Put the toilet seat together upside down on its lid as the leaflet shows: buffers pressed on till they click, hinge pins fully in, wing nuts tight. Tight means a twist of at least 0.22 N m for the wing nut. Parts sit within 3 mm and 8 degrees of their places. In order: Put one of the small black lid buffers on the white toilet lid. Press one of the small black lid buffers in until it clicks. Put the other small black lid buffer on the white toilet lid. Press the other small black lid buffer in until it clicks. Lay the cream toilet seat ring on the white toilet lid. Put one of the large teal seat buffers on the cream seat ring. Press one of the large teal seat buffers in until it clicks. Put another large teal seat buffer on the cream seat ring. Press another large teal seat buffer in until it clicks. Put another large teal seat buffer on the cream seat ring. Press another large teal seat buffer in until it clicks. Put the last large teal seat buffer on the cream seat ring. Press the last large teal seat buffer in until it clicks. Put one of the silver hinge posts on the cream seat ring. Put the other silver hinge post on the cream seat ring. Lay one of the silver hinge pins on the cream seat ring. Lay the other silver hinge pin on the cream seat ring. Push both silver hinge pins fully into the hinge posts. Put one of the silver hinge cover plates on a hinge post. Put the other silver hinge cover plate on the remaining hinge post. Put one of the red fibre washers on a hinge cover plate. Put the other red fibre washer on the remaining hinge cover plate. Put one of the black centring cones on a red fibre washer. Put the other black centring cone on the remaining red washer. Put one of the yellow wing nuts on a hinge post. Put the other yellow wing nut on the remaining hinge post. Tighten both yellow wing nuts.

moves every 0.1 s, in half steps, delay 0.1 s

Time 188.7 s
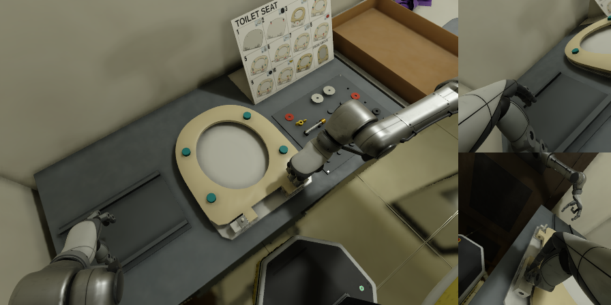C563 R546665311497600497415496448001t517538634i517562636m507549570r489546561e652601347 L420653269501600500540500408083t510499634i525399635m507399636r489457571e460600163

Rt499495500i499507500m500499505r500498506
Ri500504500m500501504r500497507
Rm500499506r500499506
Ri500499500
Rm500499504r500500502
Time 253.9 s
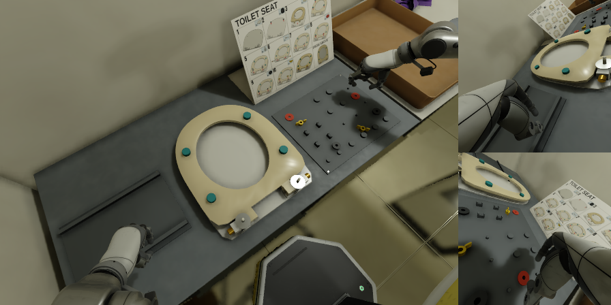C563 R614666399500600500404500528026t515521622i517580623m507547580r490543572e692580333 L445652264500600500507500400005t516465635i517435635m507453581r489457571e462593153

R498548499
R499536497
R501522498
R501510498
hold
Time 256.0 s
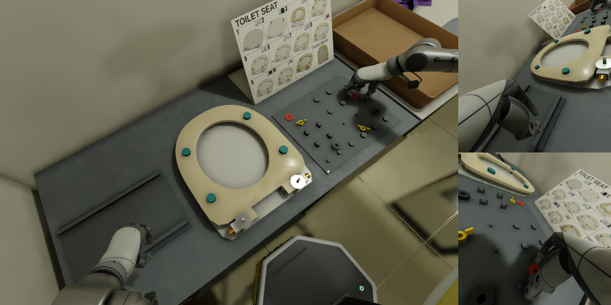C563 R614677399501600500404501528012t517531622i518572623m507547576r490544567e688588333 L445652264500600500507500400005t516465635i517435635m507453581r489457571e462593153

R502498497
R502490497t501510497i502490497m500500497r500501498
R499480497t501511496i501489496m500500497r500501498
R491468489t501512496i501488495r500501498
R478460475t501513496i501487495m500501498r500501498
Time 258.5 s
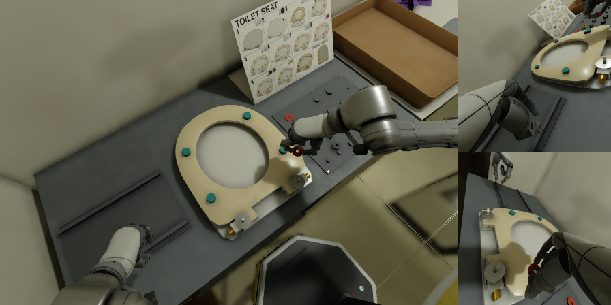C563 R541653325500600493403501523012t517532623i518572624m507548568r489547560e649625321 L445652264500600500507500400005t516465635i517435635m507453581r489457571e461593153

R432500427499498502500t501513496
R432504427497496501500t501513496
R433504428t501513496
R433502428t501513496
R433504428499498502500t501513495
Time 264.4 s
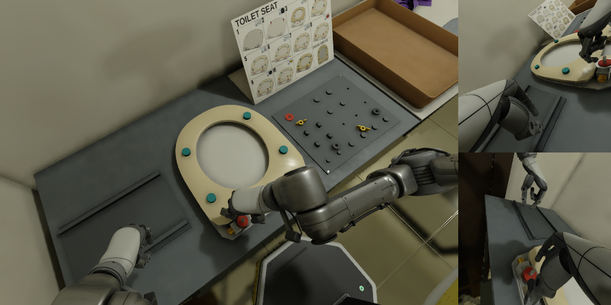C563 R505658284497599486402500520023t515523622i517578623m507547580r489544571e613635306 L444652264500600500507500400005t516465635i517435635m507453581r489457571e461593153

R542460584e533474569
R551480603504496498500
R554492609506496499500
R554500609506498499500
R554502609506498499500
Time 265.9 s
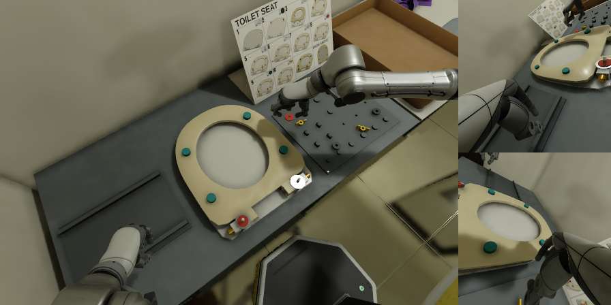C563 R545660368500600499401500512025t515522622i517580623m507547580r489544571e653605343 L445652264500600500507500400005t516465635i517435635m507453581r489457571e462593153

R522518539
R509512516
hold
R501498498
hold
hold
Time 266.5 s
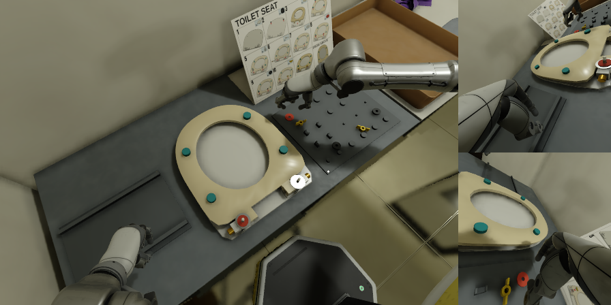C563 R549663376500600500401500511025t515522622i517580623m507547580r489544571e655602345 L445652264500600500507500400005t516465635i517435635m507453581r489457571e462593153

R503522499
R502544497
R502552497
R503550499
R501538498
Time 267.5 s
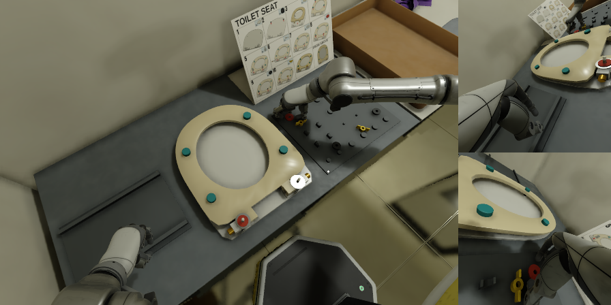C563 R549677376500600500401500511025t515522622i517580623m507547580r489544571e652607341 L445652264500600500507500400005t516465635i517435635m507453581r489457571e462593153

Rt501505500i500496501
hold
Rt501504500i501495500
Rt501504500i501495500
Rt501504500
Rt500504500i500496500
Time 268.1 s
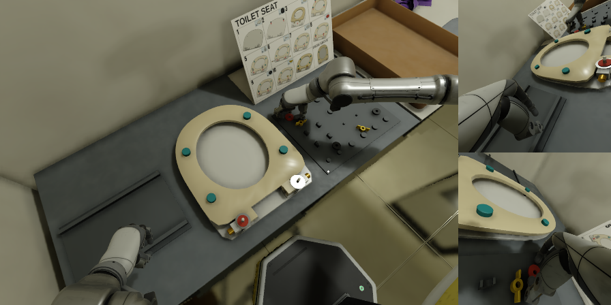C563 R549677376500600500401500511015t516529622i518574623m507547580r489544571e652607341 L445652264500600500507500400005t516465635i517435635m507453581r489457571e462593153

Rt501504501i500496501
Rt500499500i500501500
Rt500504499i500497499m500500499r500500499
Rt500504498m500500497r500500497
Rt500504499m500500496
Rt500505499i501495499r500500497
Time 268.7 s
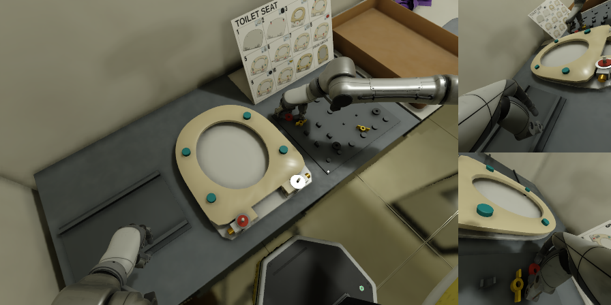C563 R549677376500600500401500511013t516531622i518572623m507547579r489544570e652607341 L445652264500600500507500400005t516465635i517435635m507453581r489457571e462593153

Rt500506499i501494499m500500497r500500497
Rt500507498i501493498m500500497
Rt501508498i501492498m500500497r500501497
Rt500509497i501491497m500500497
R503500499t501510497r500501498
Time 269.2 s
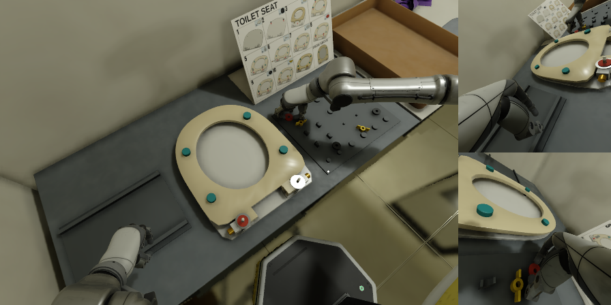C563 R549677376500600500401500511012t516531622i518572623m507547573r489545565e652607341 L445652264500600500507500400005t516465635i517435635m507453581r489457571e462593153

R503492499t501511497i502490497m500501498r500501498
R503480499t501512496i502489496m500501498r500501498
R502462494t501512496i502488495m500501498r500501498
R501448484t501512496m500501498r500501498
R501436470499500502500t501512496
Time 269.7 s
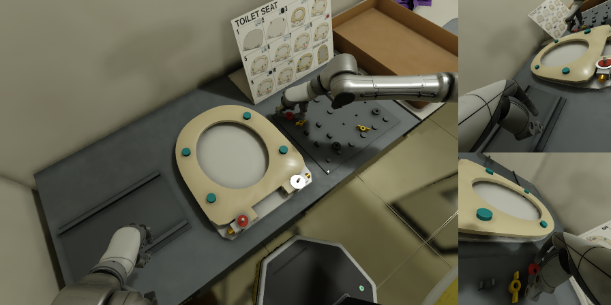C563 R549673376500600500401500511013t516531622i518572623m507548570r489546562e654606342 L445652264500600500507500400005t516465635i517435635m507453581r489457571e462593153

R499432451497500501500t501512496m500500499
R498448428496500499500t501512496m500500499
R499470410494500501500t501512496
R497482401494498501500t501512496
R498486400493498500500t501512496
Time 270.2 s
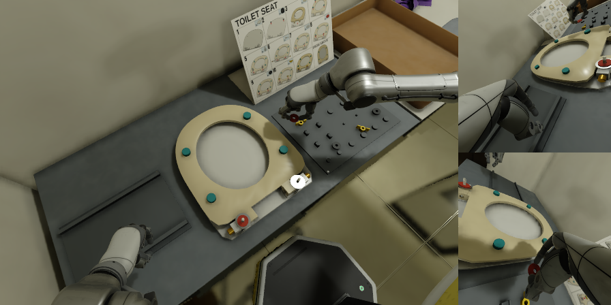C563 R548659360499600498401499512013t516531622i518572623m507549568r489547560e659605340 L445652264500600500507500400005t516465635i517435635m507453581r489457571e462593153

R498486400t501512496
R497488401496500499500t501512496
R497488401493500500500t501512496
R497488401t501512496
R498496407496500499500t501512496
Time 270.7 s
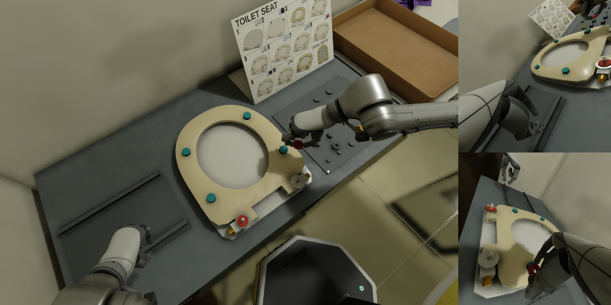C563 R547655330499600493401500511013t516531622i518572623m507549568r489547560e659616329 L445652264500600500507500400005t516465635i517435635m507453581r489457571e461593153

R499506420494500501500t501512496
R500518447t501512496
R501522477t501512496
R502514494t501512496
Rt501512496
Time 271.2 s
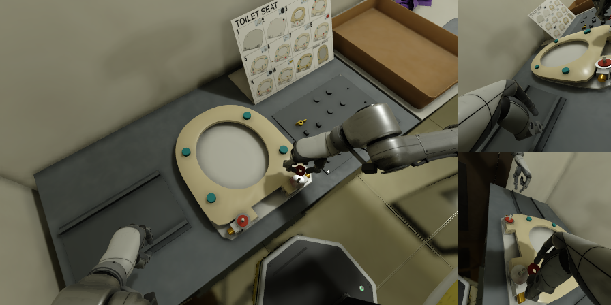C563 R546658315499600491401500511013t516531622i518572623m507549568r489547560e659622321 L445652264500600500507500400005t516465635i517435635m507453581r489457571e461593153

R503500499t501512496
Rt501512496
Rt501512496
Rt501512496
Rt501512496
Rt501512496
Rt501512496
Rt501512496
R503498495t501512496
R505498479503500507500t501512496
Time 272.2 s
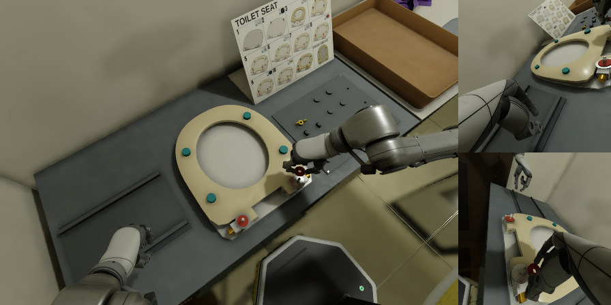C563 R546659315499600490401500511013t516531622i518572623m507549568r489547560e659622321 L445652264500600500507500400005t516465635i517435635m507453581r489457571e461593153

R504498466505500511500t501512496
R504502473504500508500t501512496
R502508489t501512496
R503510499t501512496
R502508501t501512496
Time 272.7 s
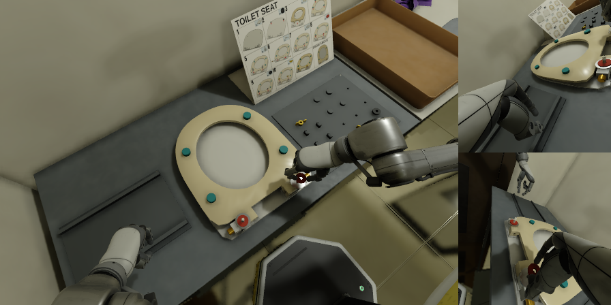C563 R546660310494600493401494511013t516531622i518572623m507549568r489547560e661625315 L445652264500600500507500400005t516465635i517435635m507453581r489457571e461593153

R502508501t501512496
R503506499t501512496
Rt501512496
R503500499t501512496
Rt501512496
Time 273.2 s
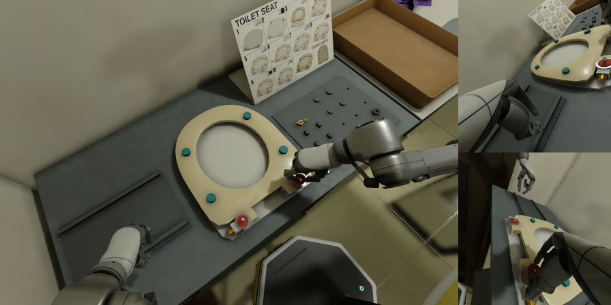C563 R546661310494600493401494511013t516531622i518572623m507549568r489547560e661625314 L445652264500600500507500400005t516465635i517435635m507453581r489457571e461593153

Rt501512496
R503500499t501512496
R503506499t501512496
R503512499t501512496
R503514499t501512496
R503514499t501512496
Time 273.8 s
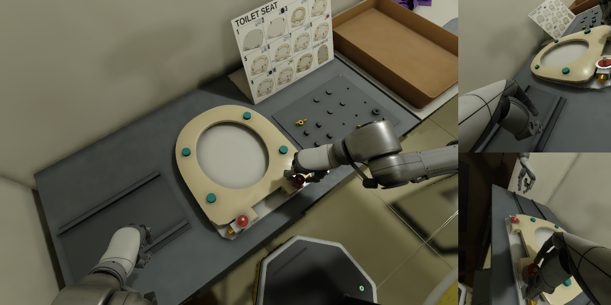C563 R546663310494600493401494511013t516531622i518572623m507549568r489547560e661625314 L445652264500600500507500400005t516465635i517435635m507453581r489457571e461593153

R503520499t501512497
R503514499t500509498i501491497
R503508499t500503499i500497499
Rt500500499i500501500
Rt500499500
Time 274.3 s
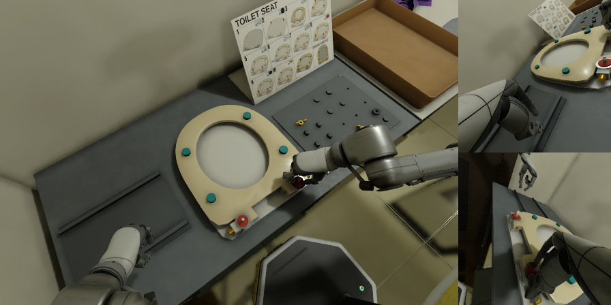C563 R546667310494600493401495511013t516531623i518572623m507549568r489547560e662626313 L445652264500600500507500400005t516465635i517435635m507453581r489457571e461593153

Rt500498500i500502500
Rt500496500i500503500m500499502r500499502
Rt499493500i499506500m500499506r500499505
Ri499504500m500500506r500499506
Rm500500507r500499506
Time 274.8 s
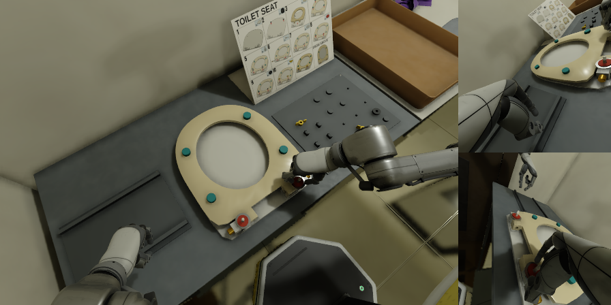C563 R546667310494600493401494511019t516527622i517576623m507548571r489546563e662626312 L445652264500600500507500400005t516465635i517435635m507453581r489457571e461593153

Rm500500506r500499505
Rm500499505r500498504
hold
hold
R503472499
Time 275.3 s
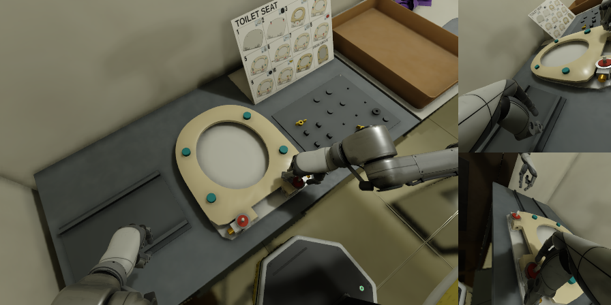C563 R546667310494600493401494511023t515523622i517578623m507547580r489543571e662626312 L445652264500600500507500400005t516465635i517435635m507453581r489457571e461593153

R506446502
R529440522501504498500
R552446545504510498500
R572470564504514498500
R586498576504516498500
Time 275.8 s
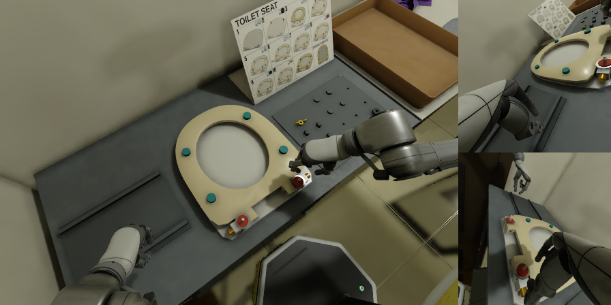C563 R554654317494600495401495516023t515523622i517578623m507547580r489543571e671618318 L444652264500600500507500400005t516465635i517435635m507453581r489457571e461593153

R593516580504518498500
R593526580505518496500
R590528578505516496500
R583528574505516496500
R560528553504512498500
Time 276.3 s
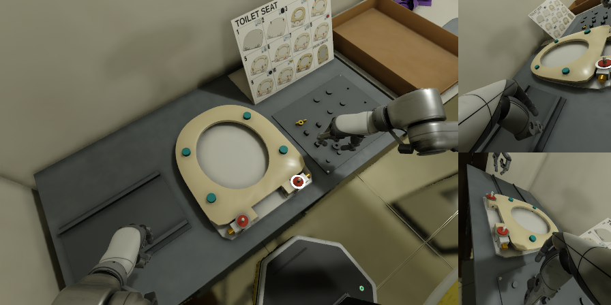C563 R578660339496600499405497531023t515523622i517578623m507547580r489543571e692604315 L445652264500600500507500400005t516465635i517435635m507453581r489457571e461593153

R537524530503508499500
R517514511
hold
R501500498501500498500
hold
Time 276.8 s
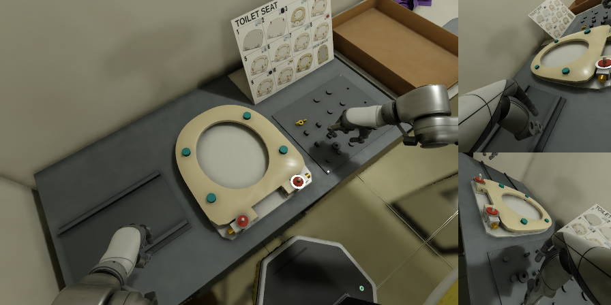C563 R585664345497600501407497536023t515523622i517578623m507547580r489543571e694602313 L445652264500600500507500400005t516465635i517435635m507453581r489457571e461593153

hold
R500520500
R498542499
R499550497
R501548498
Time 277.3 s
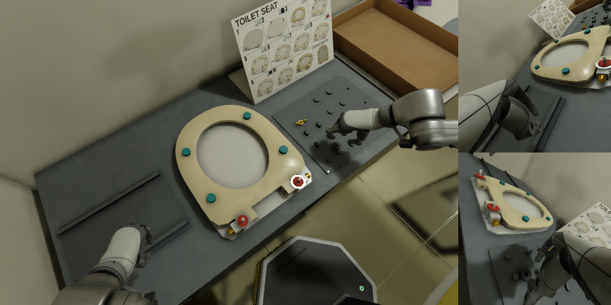C563 R585670345498600501407497536023t515523622i517578623m507547580r489543571e692606311 L445652264500600500507500400005t516465635i517435635m507453581r489457571e461593153

R500536500
R500524500
R501512498
hold
Rt500503500i500497500
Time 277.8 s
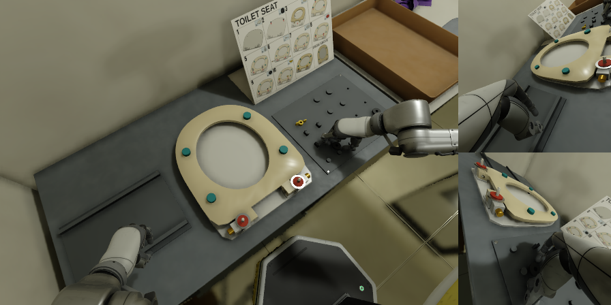C563 R585677345497600501407497536023t515523622i517578623m507547580r489543571e690609309 L445652264500600500507500400005t516465635i517435635m507453581r489457571e461593153

Rt501504500i501496500
Ri501496500
Rt501504501i501496501
Rt500504501i500496501
Rt501504500i500496500
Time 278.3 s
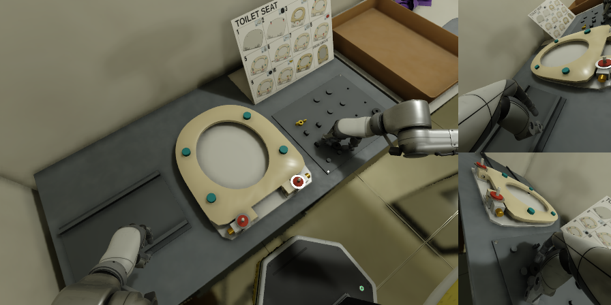C563 R584677345497600501407497536015t516529622i518572624m507547580r489543571e690609309 L445652264500600500507500400005t516465635i517435635m507453581r489457571e461593153

Rt501505500i500495500
Rt500502499i500498499
Rt500505499i501494498m500500498r500501498
Rt500508498i501491497m500500496r500500497
Rt501509498i502490497r500500497
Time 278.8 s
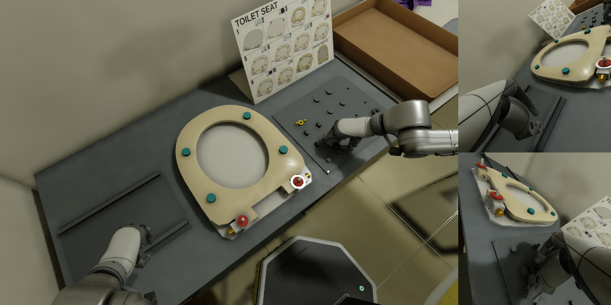C563 R584677345497600501407497536012t516530622i518570623m507547578r489544569e690609309 L445652264500600500507500400005t516465635i517435635m507453581r489457571e461593153

Rt501510498m500500497r500500497
Rt500510498m500500497r500500497
Rt500509498m500500497r500501497
Rt500509498m500500497r500501497
R503492499t500509498m500500497r500501497
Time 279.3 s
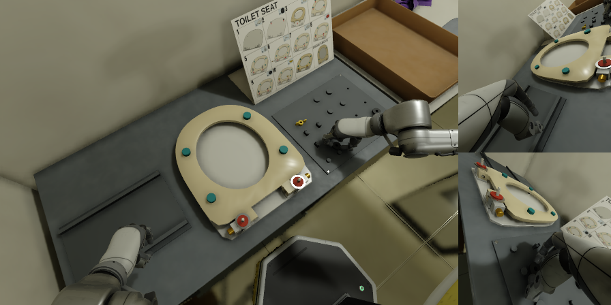C563 R585677345497600501407497536011t516531622i519570623m507547573r489544564e691609309 L445652264500600500507500400005t516465635i517435635m507453581r489457571e461593153

R503474499t500509498m500500497r500501497
R490452490t500509497m500500497
R466436472502498501500t500509497i501490496m500501498r500501498
R441438455t500509497m500501498r500501499
R421446441500496500500t500509498m500501499
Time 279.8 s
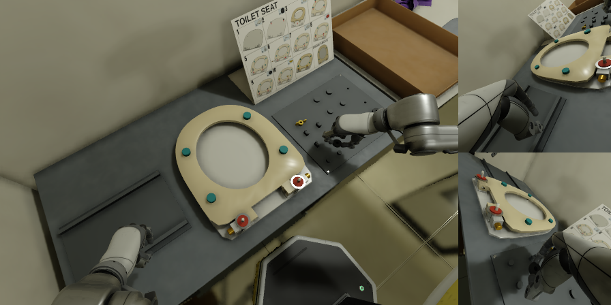C563 R578665340497600502407496535011t517531621i518570623m507548568r489546561e688610311 L445652264500600500507500400005t516465635i517435635m507453581r489457571e461593153

R413454433498494499500
R410456433500494500500
R410458433499494502500
R409462431500494500500t500509498
R408474430500494500500t500509498
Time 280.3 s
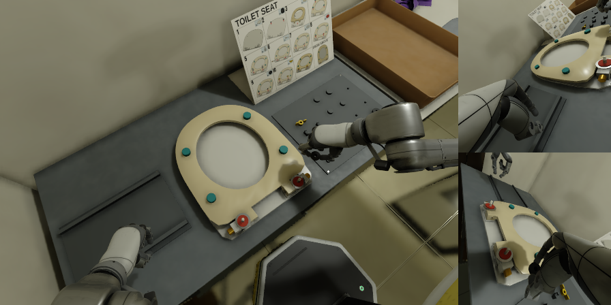C563 R555655324497600501405497531012t517531622i518570623m507548568r489546560e669622313 L445652264500600500507500400005t516465635i517435635m507453581r489457571e461593153

R406486428499492502500t500509498
R406496428499492502500t500509497e389534489
R406500428500494500500t500509497e389528485
R406502428500494500500t500509497e389522478
R406504428499494502500t500509498e395516472
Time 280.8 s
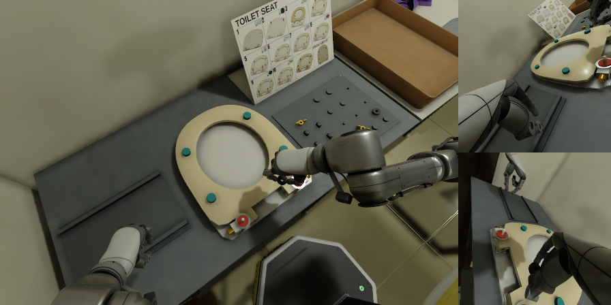C563 R525653302497600501403497524012t517531622i518570623m507548568r489546560e632635309 L444652264500600500507500400005t516465635i517435635m507453581r489457571e461593153

R410506429499494502500t500509498
R414510431499494502500t500509498
R429516444499494502500t500509498
R457522468t500509498 L503498499
R483520486t500509498
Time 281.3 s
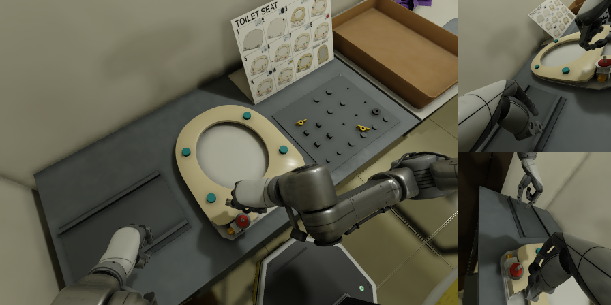C563 R504657286498600501402498520012t516531622i518570623m507548568r489546560e611636301 L444652264500600500507500400005t516465635i517435635m507453581r489457571e461593153

R499510497t500509497
R504502501t500509497
Rt500509497
Rt500509498
Rt500509498
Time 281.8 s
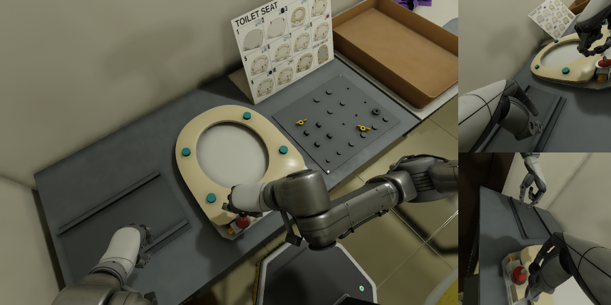C563 R503658286497600500402497520012t517531622i518570623m507548568r489546560e611636300 L445652264500600500507500400005t516465635i517435635m507453581r489457571e462593153

Rt500509498
Rt500509498
Rt500509498
Rt500509497
Rt500509497
R501500491t500509498
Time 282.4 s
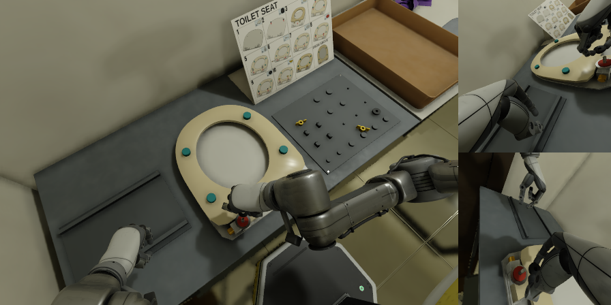C563 R503658286497600500402497520012t516531622i518570623m507548568r489546560e611636300 L445652264500600500507500400005t516465635i517435635m507453581r489457571e461593153

R500504478t500509498
R501506477t500509498
R502508487t500509497
R502508497t500509497
R503508499t500509498
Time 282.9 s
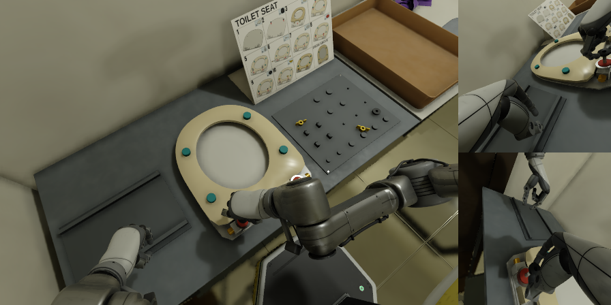C563 R503660282497600500402497520012t516531622i518570623m507548568r489546560e611637298 L444652264500600500507500400005t516465635i517435635m507453581r489457571e461593153

R503508499t500509498
R503508499t500509498
R503506499502500501500t500509498
Rt500509498
Rt500509497
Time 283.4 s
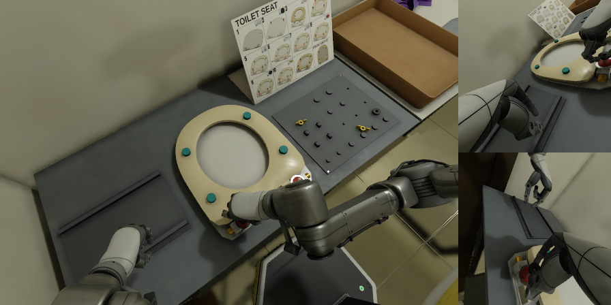C563 R503662282497600501402497520012t516531622i518570623m507548568r489546560e612637297 L445652264500600500507500400005t516465635i517435635m507453581r489457571e462593153

Rt500509497
Rt500509497
R503504499t500509498
R503510499t500509498
R503514499t500509498
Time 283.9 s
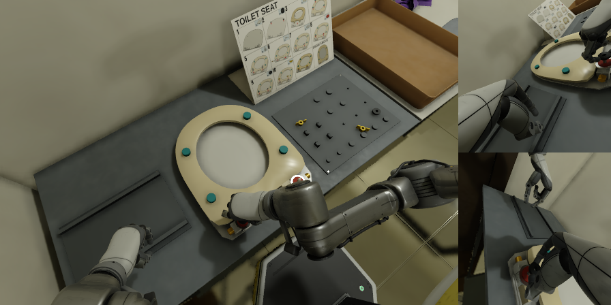C563 R503663282497600501402497520012t517531622i518570623m507548568r489546560e612638297 L444652264500600500507500400005t516465635i517435635m507453581r489457571e461593153

R503516499t500509498
R503514499t500505499i501495498
Rt500500499i500499500
Rt500499500i500501500
hold
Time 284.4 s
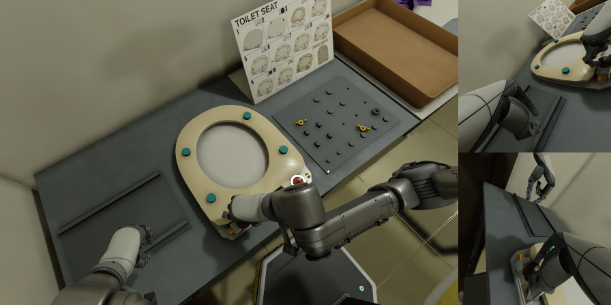C563 R503666282497600501402497520013t516530622i518570624m507548568r489546560e613638296 L445652264500600500507500400005t516465635i517435635m507453581r489457571e461593153

Rt500499500i500501500
Ri500501500
Rt499496500i499504500
hold
Ri500503500m500499504r500499503
Rm500499507r500498506
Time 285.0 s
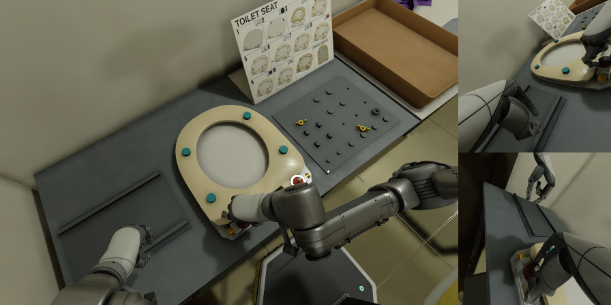C563 R503666282497600501402497520019t516526622i517575624m507548568r489546560e613638296 L444652264500600500507500400005t516465635i517435635m507453581r489457571e461593153

Ri500501500m500498508r500497507
Rm500500507r500499506
Rm500500505r500500504
Rr500500503
hold
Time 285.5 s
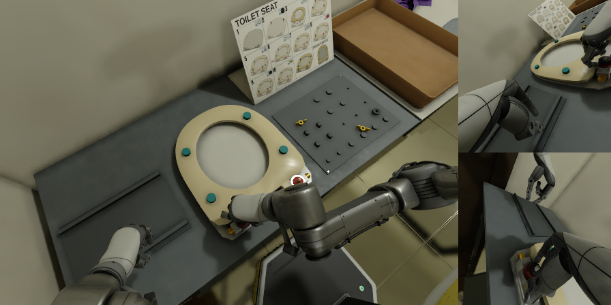C563 R503666282497600501402497520020t516525622i517576624m507547579r489544570e613638296 L445652264500600500507500400005t516465635i517435635m507453581r489457571e461593153

R503484499
R503458499e484492513
R520440514
R549440538m500500501
R578454560t500499500i500501500
